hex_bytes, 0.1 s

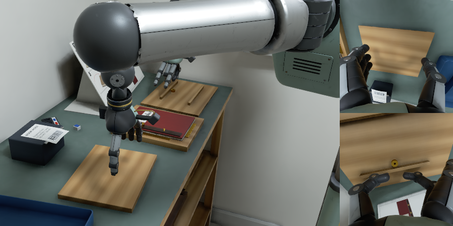R 36 606 1450, -4 99 -12, -43 -12 -89, 27, tips 0 -23 129, 23 102 129, 0 21 131, -23 102 129. L -95 544 820, 3 99 13, -22 13 -97, 118, tips 0 69 145, 23 -67 147, 0 -67 147, -23 -67 147. Base. Camera 654, 2 46 89, 100 -5 0

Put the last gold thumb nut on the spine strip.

8227FC846800800800C9D800800800800800800800800800800800800800800800800800800104800800800800800800800800800800800800800800800
